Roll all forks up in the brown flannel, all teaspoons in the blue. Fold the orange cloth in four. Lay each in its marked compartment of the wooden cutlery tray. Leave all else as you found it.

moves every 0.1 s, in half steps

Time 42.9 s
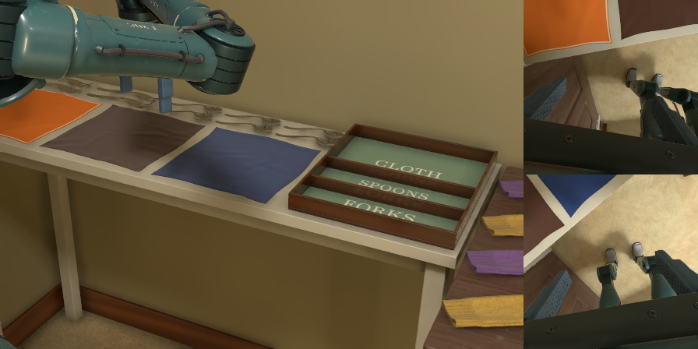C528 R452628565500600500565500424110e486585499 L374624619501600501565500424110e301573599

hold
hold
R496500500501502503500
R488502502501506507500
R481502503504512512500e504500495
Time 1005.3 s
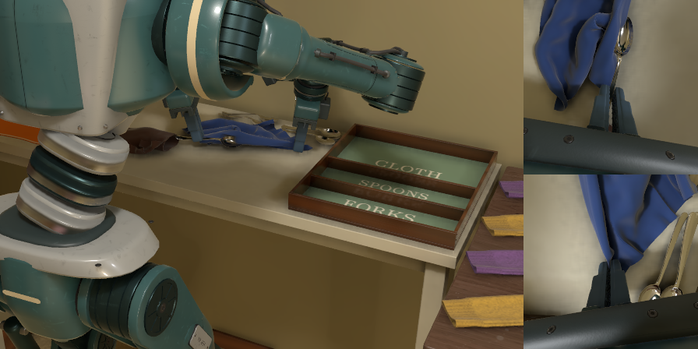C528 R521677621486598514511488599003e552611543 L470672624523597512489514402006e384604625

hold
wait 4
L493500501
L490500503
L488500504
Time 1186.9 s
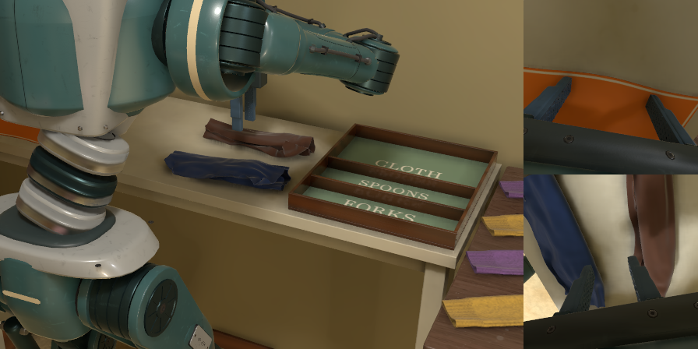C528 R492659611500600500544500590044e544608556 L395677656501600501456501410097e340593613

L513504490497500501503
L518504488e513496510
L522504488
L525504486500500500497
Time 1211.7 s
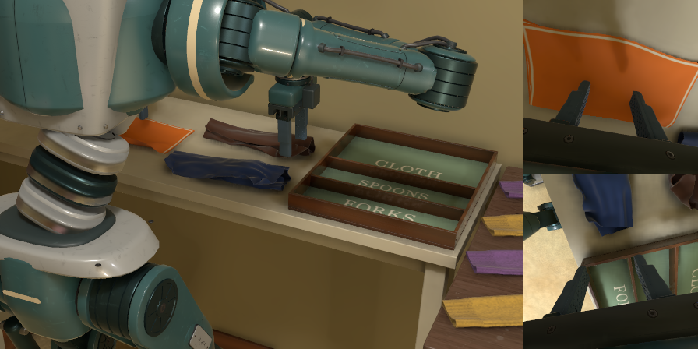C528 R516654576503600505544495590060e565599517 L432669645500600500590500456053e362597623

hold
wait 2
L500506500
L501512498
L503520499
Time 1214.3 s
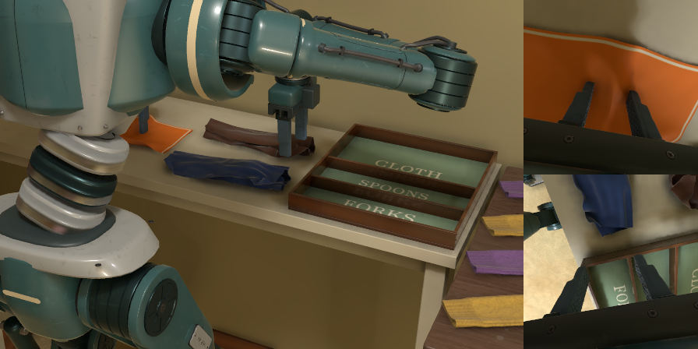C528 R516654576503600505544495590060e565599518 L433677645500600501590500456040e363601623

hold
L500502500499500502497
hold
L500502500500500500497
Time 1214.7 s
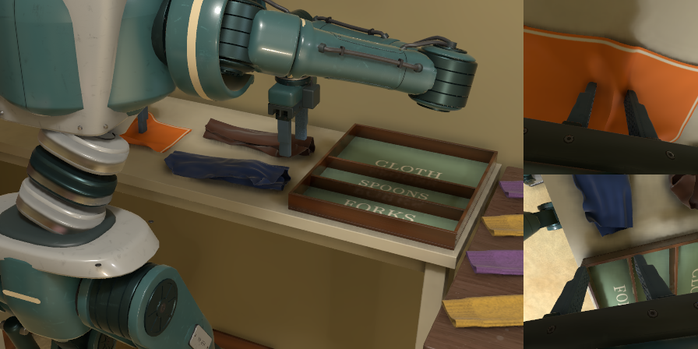C528 R516654576503600505544495590060e565599518 L433677645500600500590500456034e364601623

hold
L498502499500500500497
hold
L500502500500500500497
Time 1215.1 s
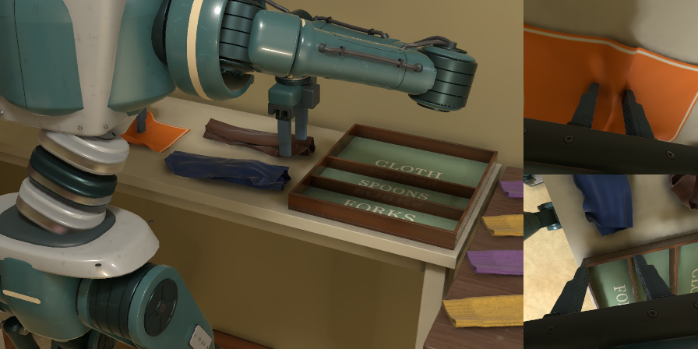C528 R516654576503600505544495590060e565599518 L433677644500600500590500456029e363601623

hold
L500502500500500500497
hold
L500502500500500500497
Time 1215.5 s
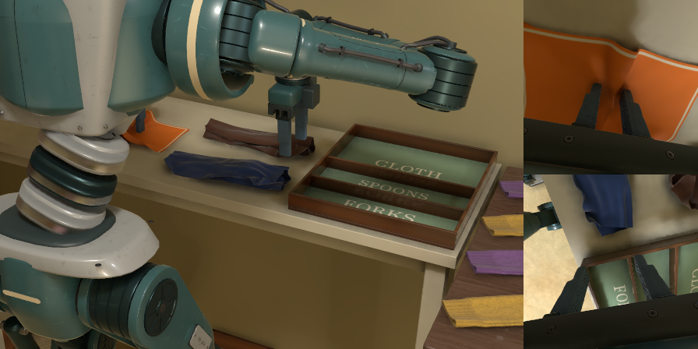C528 R516654576503600505544495590060e565599518 L433677644500600500590500456023e363601623

hold
L500502500500500500497
hold
L500502500500500500497
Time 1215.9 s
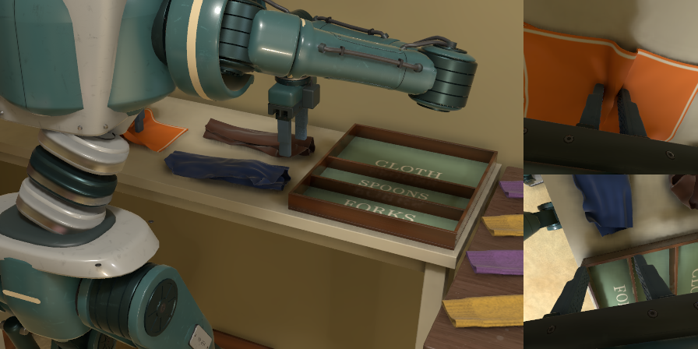C528 R516654576503600505544495590060e565599518 L433677644500600501590500456020e363601623

hold
L498502499500500500497
hold
L500502500499500502497
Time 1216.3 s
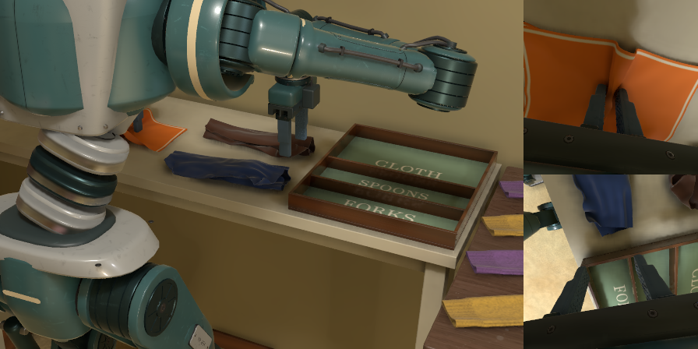C528 R516654576503600505544495590060e565599518 L433677644500600501590500456012e363601623

hold
L500502500500500500497
hold
L498502499500500500497
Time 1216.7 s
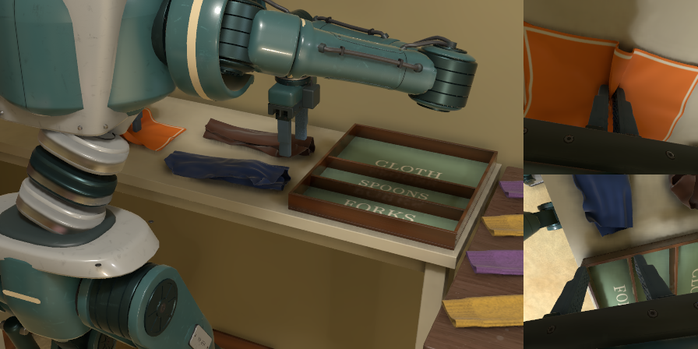C528 R516654576503600505544495590060e565599518 L433677644500600500590500456004e364601623

hold
hold
L499502502
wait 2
L500502500500500500497
hold
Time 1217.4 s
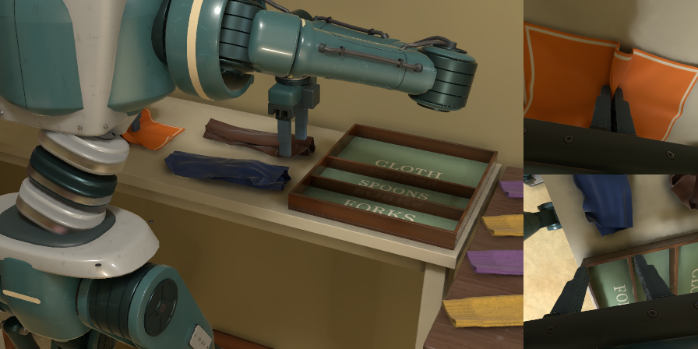C528 R516654576503600505544495590060e565599518 L433677644500600500590500456003e364601623

L500496500
L500488500500500500505
L500476500
L500466500e496480505
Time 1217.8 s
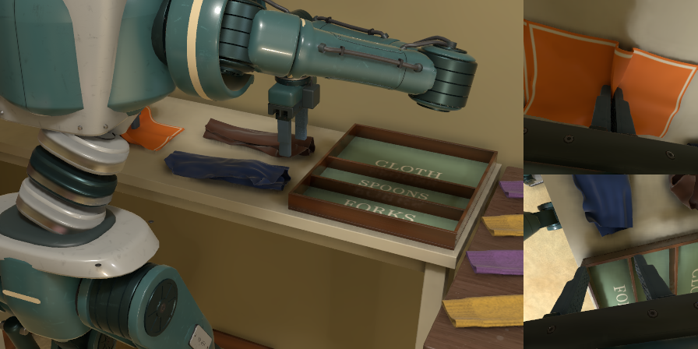C528 R516654576503600505544495590060e565599518 L432675644500600500590500456003e363600623

L501460503e496476505
L502460501
L502460501
R500500500 L500464500
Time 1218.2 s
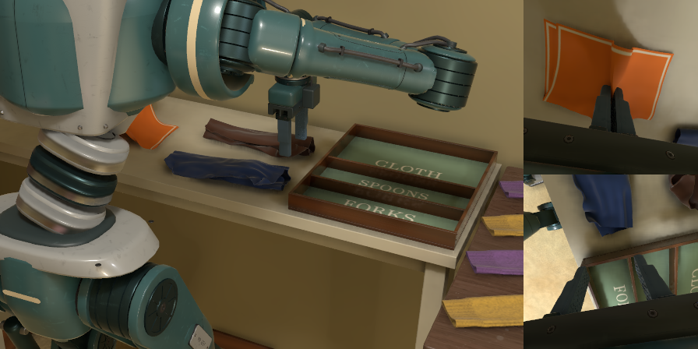C528 R516654576503600505544495590060e565599518 L433666644500600500590500456003e362596624

L500472500
L500484500
L500492500
hold
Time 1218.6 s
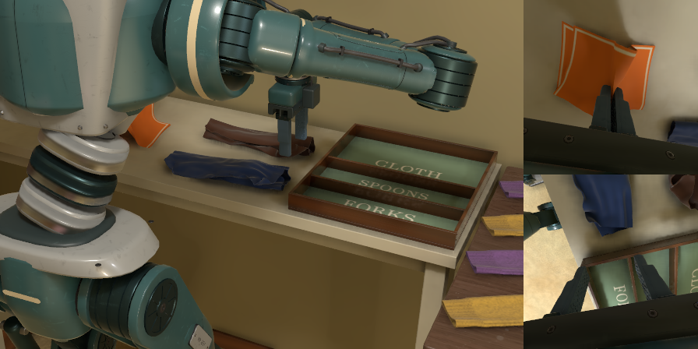C528 R516654576503600505544495590060e565599518 L433662644500600500590500456003e361594624

hold
hold
L502494501
L502484501
L502472501
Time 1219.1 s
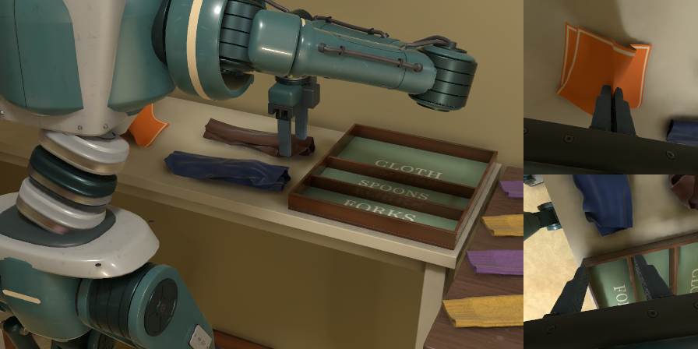C528 R516654576503600505544495590060e565599518 L433660644500600500590500456003e361594624

L502462501
L506456502
L506456502
L506458502
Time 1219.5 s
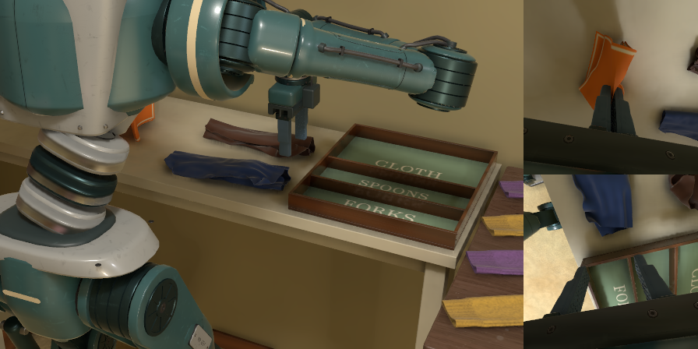C528 R516654576503600505544495590060e565599518 L434651645500600500590500456003e361590624

L509460504
L516464504e519478508
L522464509
L529466510
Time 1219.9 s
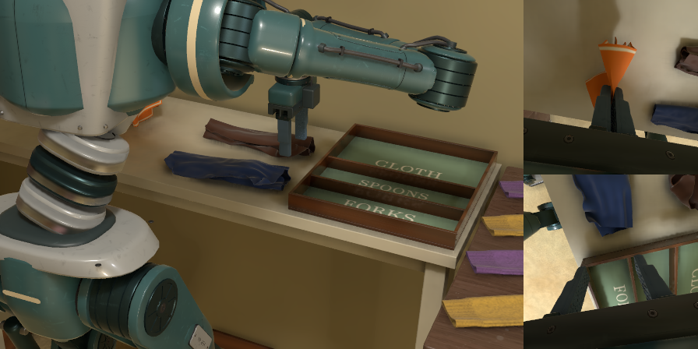C528 R516654576503600505544495590060e565599518 L436643646500600500590500456003e364586626

L530468510
L525476508
L517484507
L509492504
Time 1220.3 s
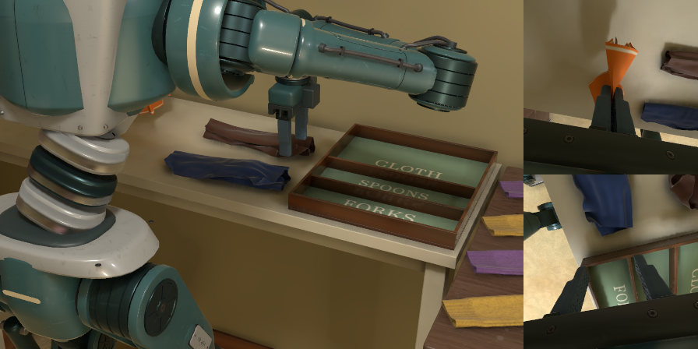C528 R516654576503600505544495590060e565599518 L442637648500600500590500456003e370584627

hold
hold
hold
hold
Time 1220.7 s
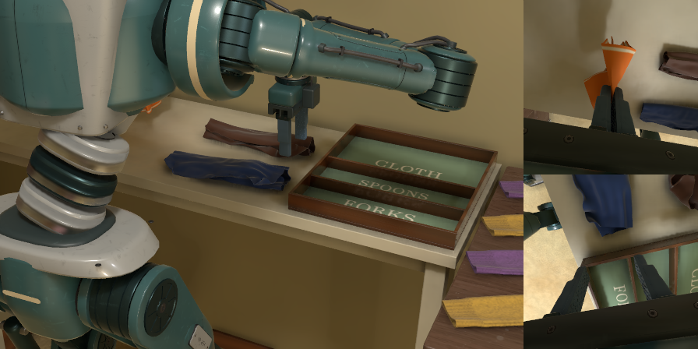C528 R516654576503600505544495590060e565599518 L443636648500600500590500456003e370584627

hold
hold
hold
hold
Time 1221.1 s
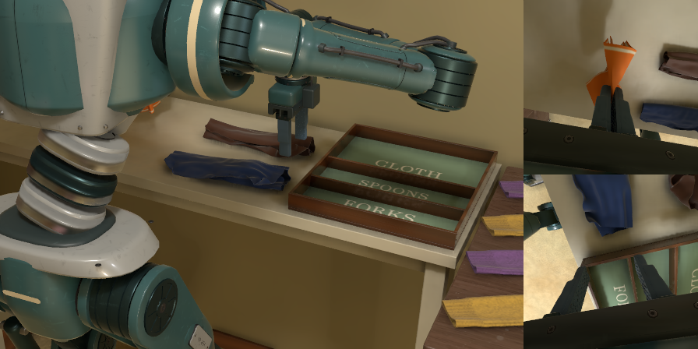C528 R516654576503600505544495590060e565599518 L443636648500600500590500456003e370584627

hold
hold
hold
L503500499
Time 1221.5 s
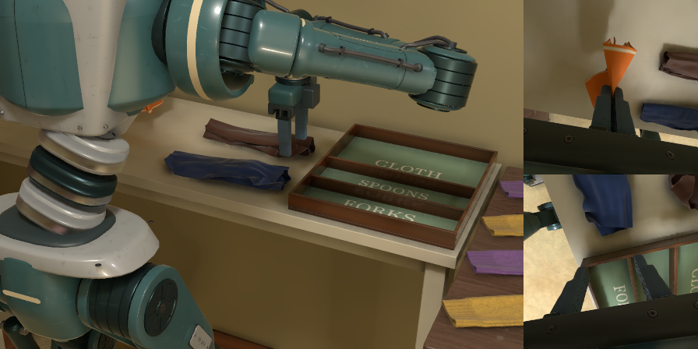C528 R516654576503600505544495590060e565599518 L443637648500600500590500456003e370584627

L508498497
L518494494500498500500
L530490491499496497500
L542490487
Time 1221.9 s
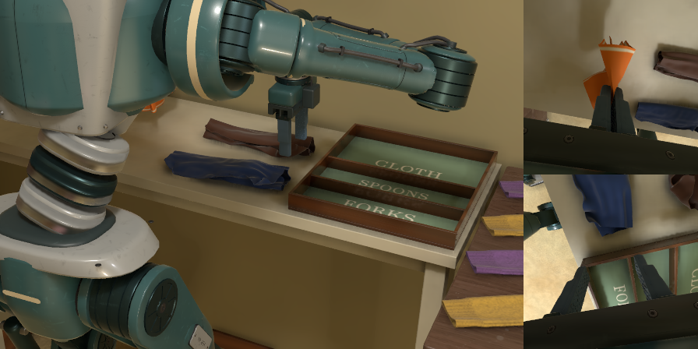C528 R516654576503600505544495590060e565599518 L446635646501600500590499457003e373584628

L553488483497496497500
L558486480498496495500
L560486479498496495500
L562488480498494495500e549490501
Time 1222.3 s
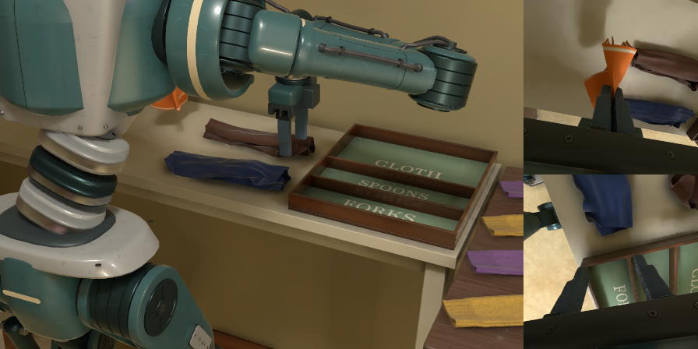C528 R516654576503600505544495590060e565599518 L459633642504600498591496460003e383584628

L559492483498494495500
L554496483498496495500
L554500483498496495500
L558500485498494495500
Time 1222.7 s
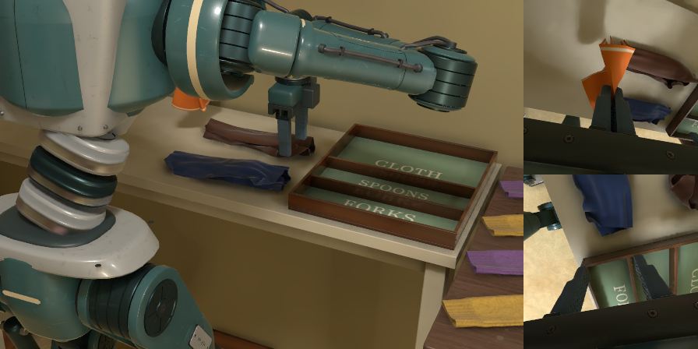C528 R516654576503600505544495590060e565599518 L471632639507600496593492463003e393583628

L560500486498492495500
L560500486496494494500
L560500486497494492500
L557500487497494492500
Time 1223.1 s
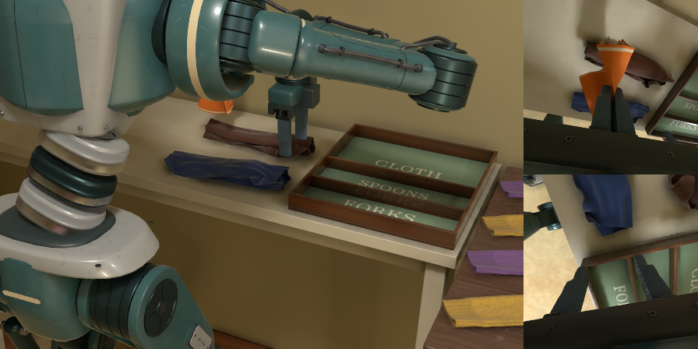C528 R516654576503600505544495590060e565599518 L483632636511599494594488468003e404584626

L550500488498494495500
L542500491497494497500
L531500493499496497500
L519500495499498497500
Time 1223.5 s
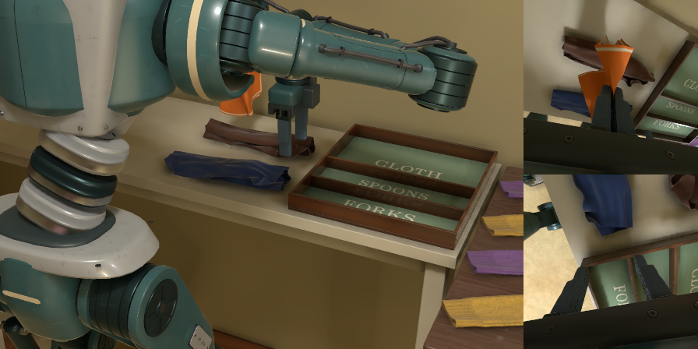C528 R516654576503600505544495590060e565599518 L494632633515599493595484472003e412584623

L509500499
hold
hold
hold
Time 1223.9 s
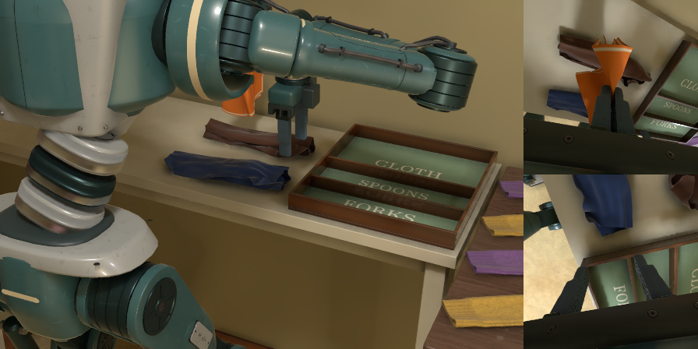C528 R516654576503600505544495590060e565599518 L495632633515599492595483473003e413585623

hold
B500498499
B500493495
B500487491
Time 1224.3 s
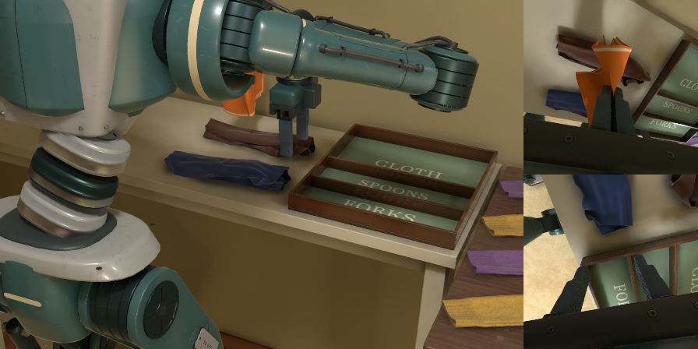C528 R517654575503600505545495589060e566599516 L497632633516598492594483472003e415585622

B500481487
B500476483
B500472480
B500469478
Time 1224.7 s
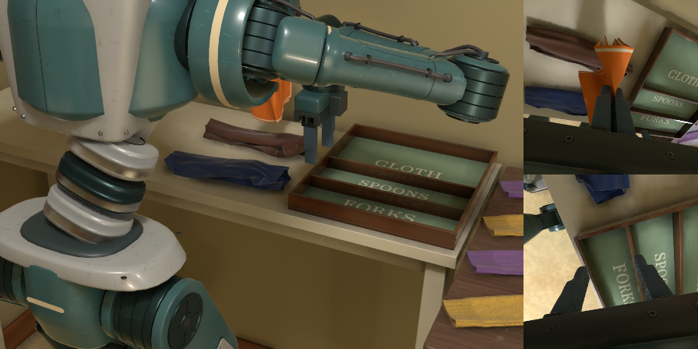C528 R529654567503600504549495587060e575599506 L512632625515599491593483467003e430585619

B500466476
B500465476
B500466476
B499468477
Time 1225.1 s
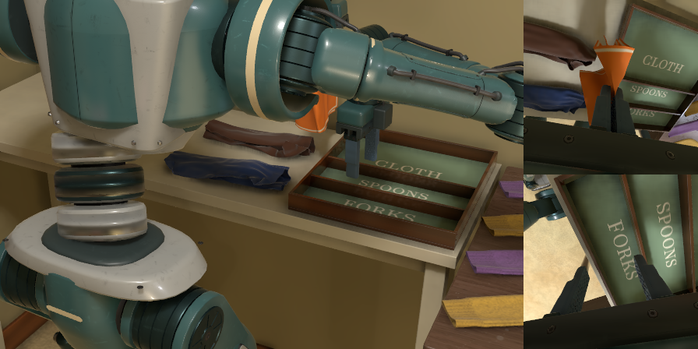C528 R547654553503600504555495583060e588599489 L534632613514599490590483461003e451585613

B499470478
B500473481
B500477484
B500483488
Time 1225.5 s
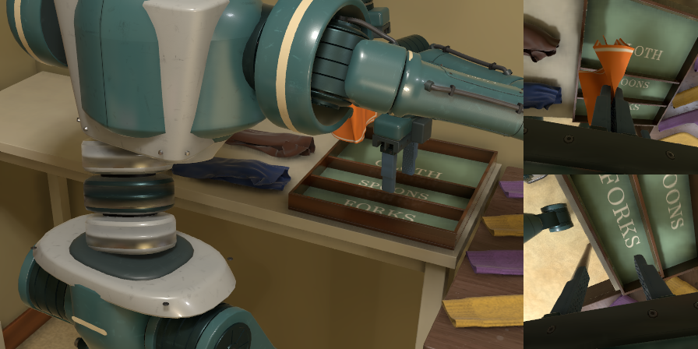C528 R560654542503600504560495580060e597599475 L551632602513599490588483455003e468585607

B500489492
B500495496
hold
hold
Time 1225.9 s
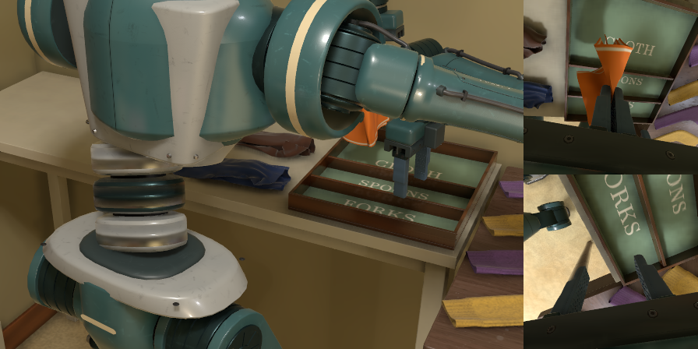C528 R563654538503600504562495579060e599599471 L555632599513599489587483454003e472585605

hold
hold
hold
hold
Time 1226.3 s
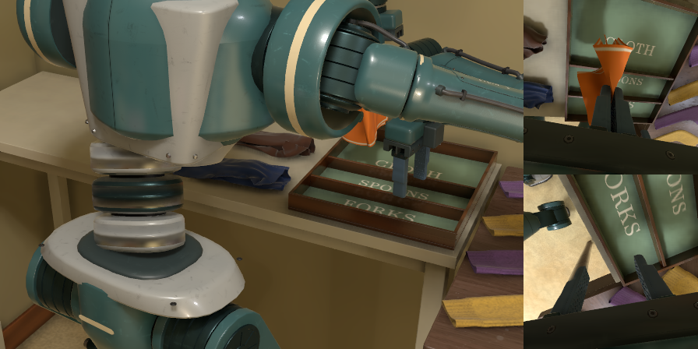C528 R563654539503600504561495579060e599599472 L554632599513599489587483454003e472585606

hold
hold
hold
hold
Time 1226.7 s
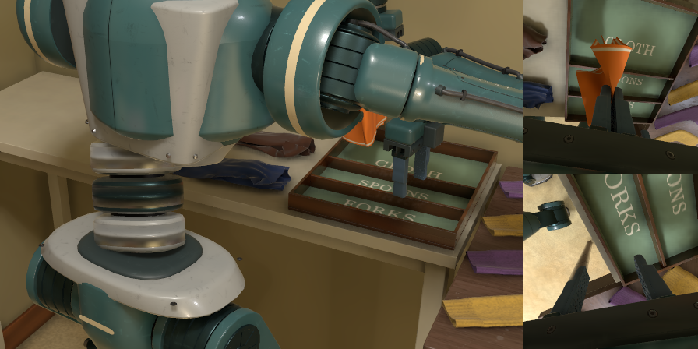C528 R563654539503600504561495579060e599599472 L554632599513599489587483454003e472585606

hold
hold
hold
hold
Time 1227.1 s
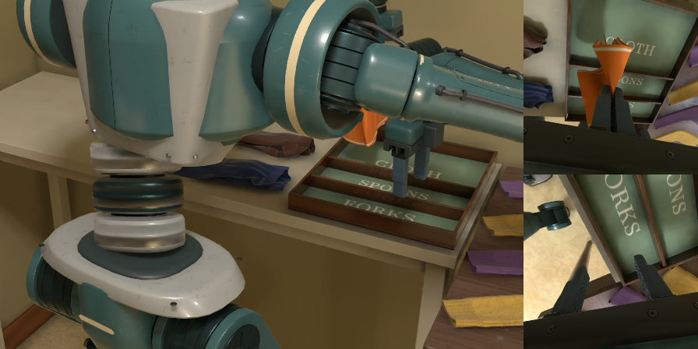C528 R563654539503600504561495579060e599599472 L554632599513599489587483454003e472585605

hold
hold
hold
hold
hold
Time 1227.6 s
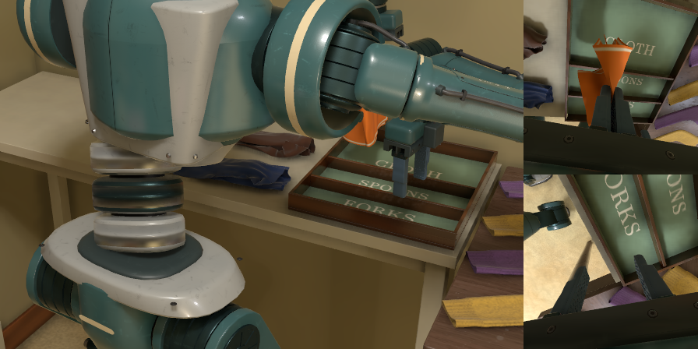C528 R563654539503600504561495579060e599599472 L554632599513599489587483454003e472585605

hold
hold
hold
L506500500499500497500
L516502504500500496500
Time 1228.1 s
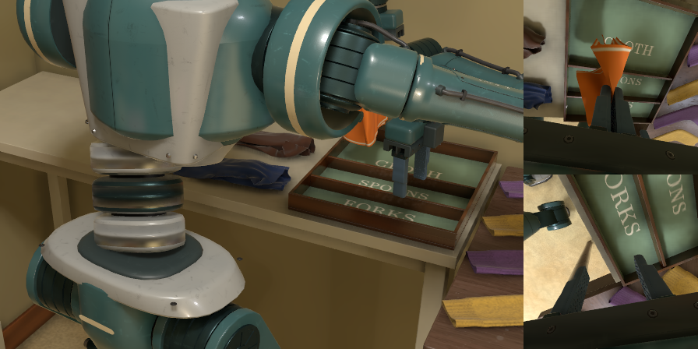C528 R563654539503600504561495579060e599599472 L555632599515598489587482454003e472585605

L528502505499498493500
L536502506496496490500
L545504507495498485500
L549506507495498485500
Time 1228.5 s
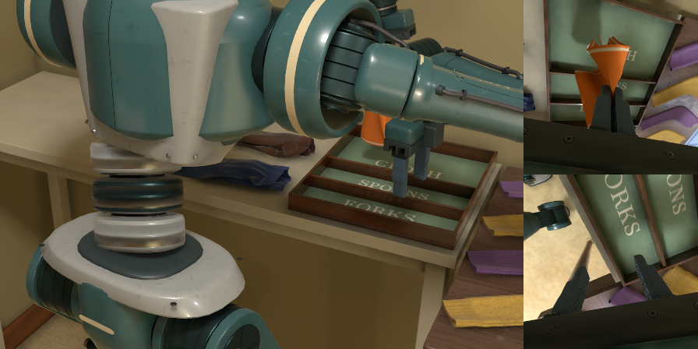C528 R563654539503600504561495579060e599599472 L564632601523596486586474456003e476586603

L552506504495496485500
L551506502495496485500
L546506499497498486500
L542508498496500488500
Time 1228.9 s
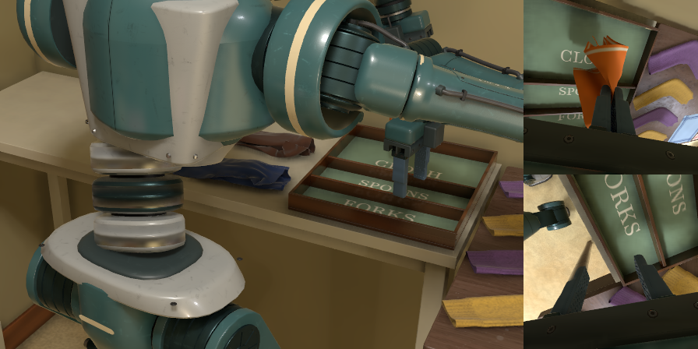C528 R563654539503600504561495579060e599599472 L574634601533593484583464459003e482588597

L541512495496500490500
L541516491496500490500
L541520489496500488500
L541522489496500490500
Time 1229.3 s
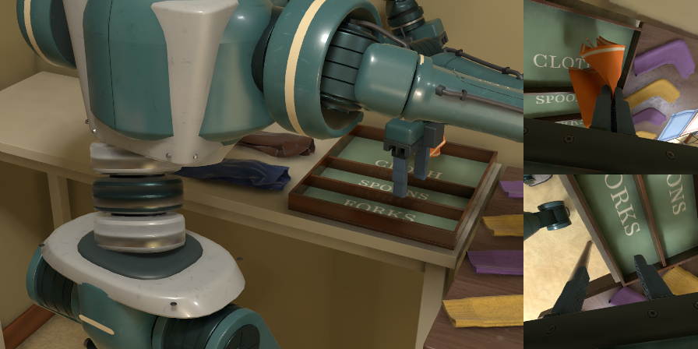C528 R563654539503600504561495579060e599599472 L583638599540590480580456460003e488590590

L539522490495500491500
L532520489497500492500
L522518489498500495500
L511512494498498495500e514492482
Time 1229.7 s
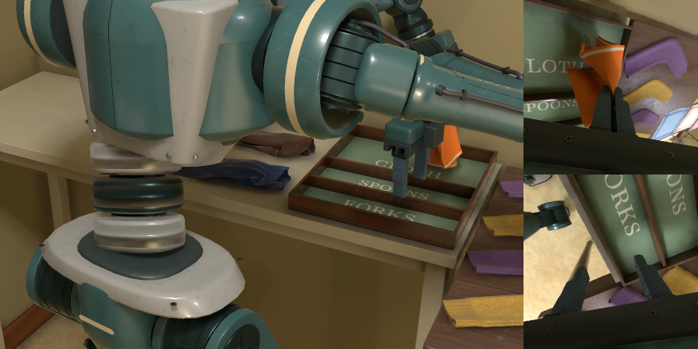C528 R563654539503600504561495579060e599599472 L589642596544587477578450461003e497589578

L506504500e499496502
hold
hold
hold
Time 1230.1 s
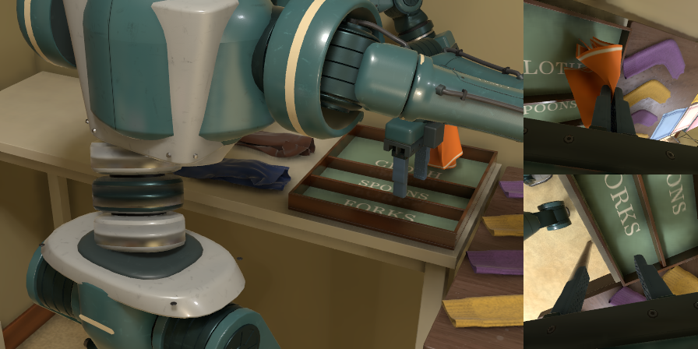C528 R563654539503600504561495579060e599599472 L590642597545586478578450462003e497588578

hold
L500500500
hold
hold
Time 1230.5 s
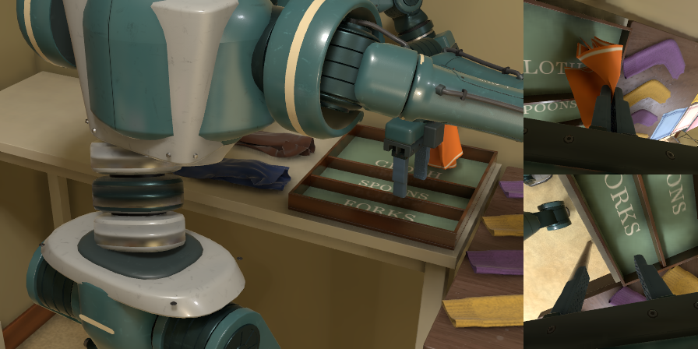C528 R563654539503600504561495579060e599599472 L590642597545586478578450462003e497588578

hold
hold
hold
hold
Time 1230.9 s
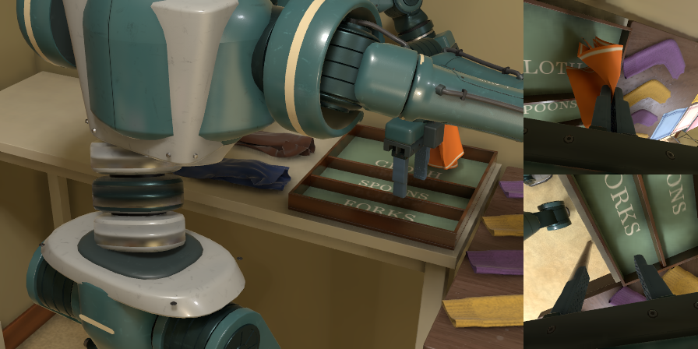C528 R563654539503600504561495579060e599599472 L590642597545586478578450462003e497588578

hold
hold
hold
hold
hold
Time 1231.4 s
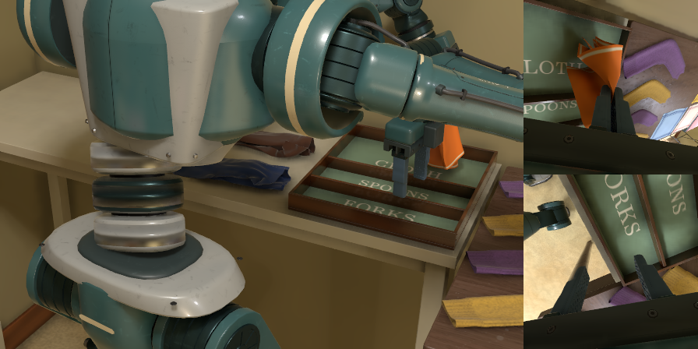C528 R563654539503600504561495579060e599599472 L590642597545586478578450462003e497588578

hold
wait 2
L499502502
L496506505
L491512507
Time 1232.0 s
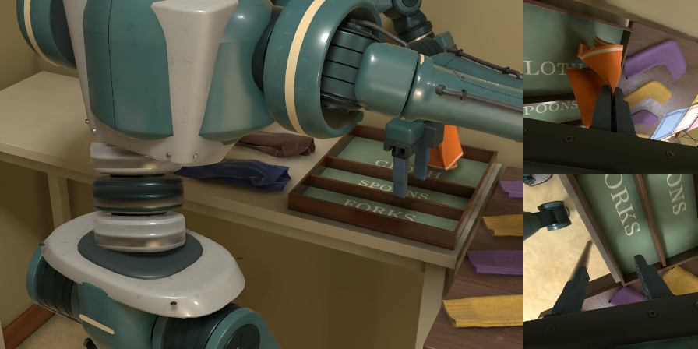C528 R563654538503600504561495579060e599599472 L589643597545587478578450462003e496589579

L485514509
L481516509499500497500
L477518508
L477520510
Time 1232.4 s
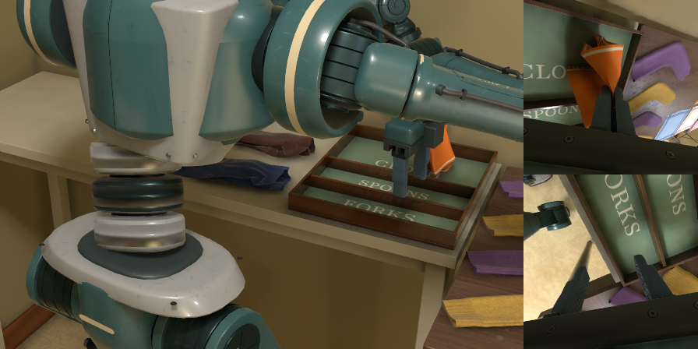C528 R563654539503600504561495579060e599599472 L585647600546586478577449462003e489592589

L478520511498500499500
L478520511e474508526
L476520512e472502527
L473522513499500497500
